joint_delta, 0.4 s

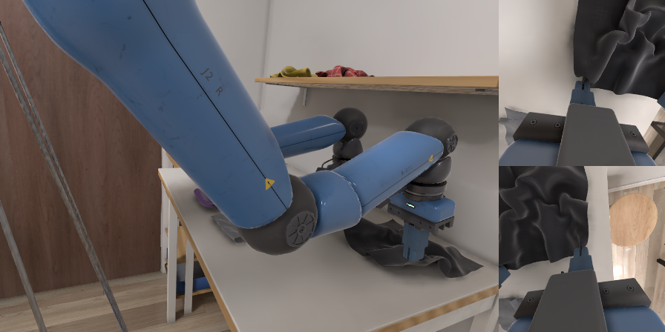R joints -7 33 79 -1 -102 7, 652 -153 62, 17 0 -98, -1 -100 -1, 2. L joints -20 37 72 -4 -99 19, 644 20 62, 18 0 -98, 0 -100 0, 3. Torso joints 571. Base. Camera 134 -460 336, 43 87 -25, 90 -42 8

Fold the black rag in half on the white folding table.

R504422657493473492498 L475432641472468517497 B500500500
